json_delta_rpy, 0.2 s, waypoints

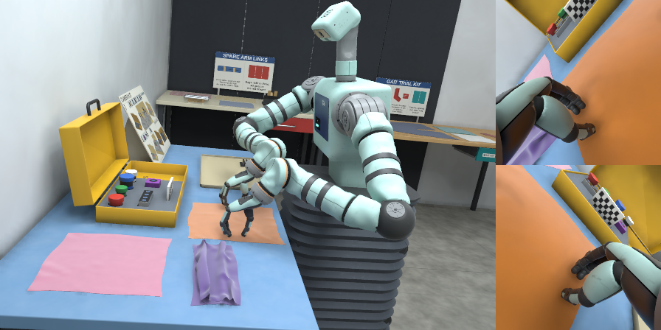R 366 115 13, 0 0 -100, 100 1 0, 26, tips 13 20 104, 17 59 106, 4 58 105. L 365 305 12, 0 1 -100, -100 -1 0, 26, tips 12 -20 104, 17 -58 105, 4 -58 105. Base. Camera 453 1308 488, -9 -96 -28, -99 7 11

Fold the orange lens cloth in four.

{"right": {"position": {"x": -0.1, "y": -0.1, "z": -2.4}, "rotation": {"roll": -0.1, "pitch": 0.3, "yaw": 0.0}, "grip": 0.23, "thumb": {"thumb_x": 0.0, "thumb_y": 5.0, "thumb_z": 0.0}, "index": {"index_x": 0.0, "index_y": -5.9, "index_z": 0.0}, "middle": {"middle_x": 0.0, "middle_y": -4.0, "middle_z": 0.0}}, "left": {"position": {"x": 0.7, "y": 0.8, "z": -2.7}, "rotation": {"roll": 0.0, "pitch": 0.3, "yaw": 0.0}, "grip": 0.23, "thumb": {"thumb_x": 0.0, "thumb_y": -5.1, "thumb_z": 0.0}, "index": {"index_x": 0.0, "index_y": 4.9, "index_z": 0.0}, "middle": {"middle_x": 0.0, "middle_y": 5.0, "middle_z": 0.0}}}
